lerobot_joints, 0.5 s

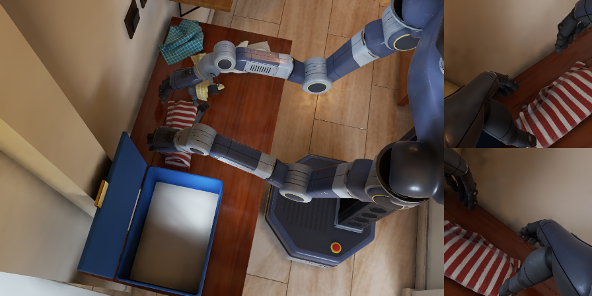R joints -10 37 -1 65 12 -55 -1, 660 -46 89, 12 22 -97, 97 20 16, 92, tips 15 -7 125, 21 100 125, 4 100 125, -13 101 122, -28 99 105. L joints -11 37 6 69 2 -67 4, 644 103 90, 2 -14 -99, -100 6 -3, 86, tips 15 4 124, 21 -98 125, 4 -97 125, -12 -98 121, -28 -98 106. Torso joints 620. Base. Camera 402 538 1233, 7 -37 -93, -97 -23 2
{"right_j1.pos": -9.6, "right_j2.pos": 36.8, "right_j3.pos": -1.1, "right_j4.pos": 65.1, "right_j5.pos": 12.4, "right_j6.pos": -55.4, "right_j7.pos": -0.9, "right_grip.pos": 96, "right_thumb_x.pos": 14.7, "right_thumb_y.pos": -7.1, "right_thumb_z.pos": 124.5, "right_index_x.pos": 21.1, "right_index_y.pos": 100.3, "right_index_z.pos": 125.2, "right_middle_x.pos": 4.1, "right_middle_y.pos": 99.9, "right_middle_z.pos": 125.4, "right_ring_x.pos": -12.7, "right_ring_y.pos": 100.7, "right_ring_z.pos": 121.6, "right_little_x.pos": -27.6, "right_little_y.pos": 98.6, "right_little_z.pos": 105.3, "left_j1.pos": -11.0, "left_j2.pos": 37.1, "left_j3.pos": 6.4, "left_j4.pos": 69.0, "left_j5.pos": 1.9, "left_j6.pos": -66.8, "left_j7.pos": 3.5, "left_grip.pos": 90, "left_thumb_x.pos": 14.9, "left_thumb_y.pos": 3.9, "left_thumb_z.pos": 124.3, "left_index_x.pos": 21.3, "left_index_y.pos": -97.6, "left_index_z.pos": 125.4, "left_middle_x.pos": 4.0, "left_middle_y.pos": -97.1, "left_middle_z.pos": 125.1, "left_ring_x.pos": -12.4, "left_ring_y.pos": -98.2, "left_ring_z.pos": 121.2, "left_little_x.pos": -28.0, "left_little_y.pos": -97.8, "left_little_z.pos": 105.8, "t1.pos": 620.0, "forward.pos": 0.0, "left.pos": 0.0, "turn_left.pos": 0.0}

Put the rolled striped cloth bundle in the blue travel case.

{"right_j1.pos": -10.7, "right_j2.pos": 41.4, "right_j3.pos": -2.3, "right_j4.pos": 57.3, "right_j5.pos": 14.5, "right_j6.pos": -62.3, "right_j7.pos": -3.1, "right_grip.pos": 96, "right_thumb_x.pos": 14.8, "right_thumb_y.pos": -7.0, "right_thumb_z.pos": 124.6, "right_index_x.pos": 21.0, "right_index_y.pos": 99.9, "right_index_z.pos": 124.9, "right_middle_x.pos": 4.1, "right_middle_y.pos": 100.1, "right_middle_z.pos": 125.3, "right_ring_x.pos": -12.6, "right_ring_y.pos": 100.2, "right_ring_z.pos": 121.4, "right_little_x.pos": -27.4, "right_little_y.pos": 100.5, "right_little_z.pos": 104.8, "left_j1.pos": -11.8, "left_j2.pos": 28.9, "left_j3.pos": 7.2, "left_j4.pos": 75.5, "left_j5.pos": 4.4, "left_j6.pos": -61.7, "left_j7.pos": 3.8, "left_grip.pos": 62, "left_thumb_x.pos": 16.0, "left_thumb_y.pos": -18.6, "left_thumb_z.pos": 124.8, "left_index_x.pos": 20.3, "left_index_y.pos": -85.0, "left_index_z.pos": 125.9, "left_middle_x.pos": 4.0, "left_middle_y.pos": -89.6, "left_middle_z.pos": 125.1, "left_ring_x.pos": -12.4, "left_ring_y.pos": -94.1, "left_ring_z.pos": 121.2, "left_little_x.pos": -28.0, "left_little_y.pos": -94.8, "left_little_z.pos": 106.8, "t1.pos": 620.0, "forward.pos": -0.1, "left.pos": 0.0, "turn_left.pos": 0.0}
